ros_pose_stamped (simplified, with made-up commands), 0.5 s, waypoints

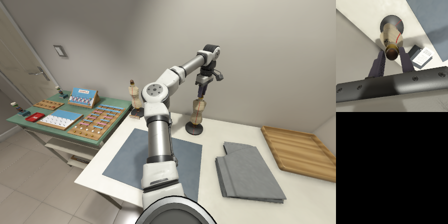R 859 -95 306, 0 0 -100, -81 59 0, 32. Base. Head 9 40. Camera 254 13 657, 75 12 -65, 15 -99 0
pose: {position: {x: 0.8590, y: -0.0954, z: 0.3061}, orientation: {x: 0.454, y: -0.891, z: -0.001, w: 0.001}}
gripper: {position: 0.0317}
base: {forward: 0.0000, left: 0.0000, turn_left: 0.000}
head: {pan: 0.155, tilt: 0.701}

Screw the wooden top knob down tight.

pose: {position: {x: 0.8591, y: -0.0955, z: 0.3066}, orientation: {x: 0.837, y: -0.548, z: -0.001, w: 0.001}}
base: {forward: -0.0001, left: 0.0002, turn_left: 0.000}
